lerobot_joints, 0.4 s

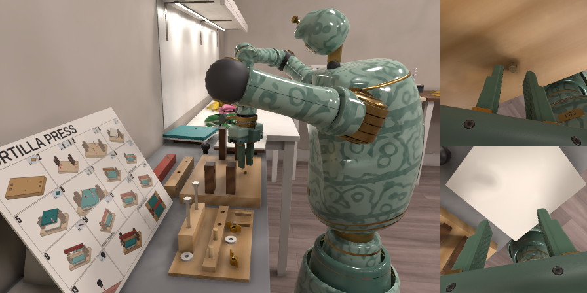R joints 150 64 -115 128 -102 114 -122, 389 -278 181, 1 0 -100, -58 -81 0, 56. L joints 121 21 -103 125 -106 90 34, 363 49 66, -1 1 -100, -64 -77 0, 26. Torso joints 226. Base. Camera 318 975 397, 13 -95 -29, -99 -13 -1
{"right_j1.pos": 149.6, "right_j2.pos": 64.3, "right_j3.pos": -114.5, "right_j4.pos": 127.5, "right_j5.pos": -101.9, "right_j6.pos": 113.7, "right_j7.pos": -122.2, "right_grip.pos": 51, "left_j1.pos": 121.3, "left_j2.pos": 21.3, "left_j3.pos": -102.8, "left_j4.pos": 125.4, "left_j5.pos": -105.6, "left_j6.pos": 90.3, "left_j7.pos": 34.3, "left_grip.pos": 23, "t1.pos": 226.3, "forward.pos": 0.0, "left.pos": 0.0, "turn_left.pos": 0.0}

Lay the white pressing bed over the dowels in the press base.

{"right_j1.pos": 149.6, "right_j2.pos": 64.3, "right_j3.pos": -114.5, "right_j4.pos": 127.5, "right_j5.pos": -101.9, "right_j6.pos": 113.7, "right_j7.pos": -122.2, "right_grip.pos": 51, "left_j1.pos": 121.9, "left_j2.pos": 21.4, "left_j3.pos": -102.3, "left_j4.pos": 125.2, "left_j5.pos": -104.8, "left_j6.pos": 91.0, "left_j7.pos": 33.7, "left_grip.pos": 23, "t1.pos": 226.3, "forward.pos": 0.0, "left.pos": 0.0, "turn_left.pos": 0.0}
